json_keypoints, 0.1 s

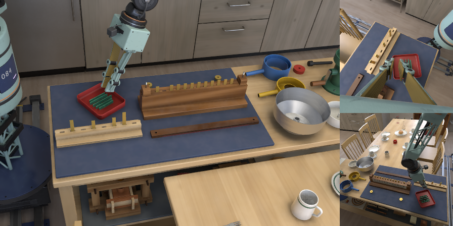R 580 -31 151, -24 -33 -91, -76 65 -4, 18. Base. Camera 1019 -1042 1081, -14 70 -69, 96 27 8
{"arm": {"points": [608.8, 9.4, 260.4, 594.7, -43.1, 151.7, 565.8, -18.4, 150.2]}, "base": [0.0, 0.0, 0.000]}

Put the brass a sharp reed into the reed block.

{"arm": {"points": [614.1, -20.7, 276.7, 604.7, -63.9, 163.5, 578.3, -36.7, 161.7]}, "base": [-0.1, 0.0, 0.000]}
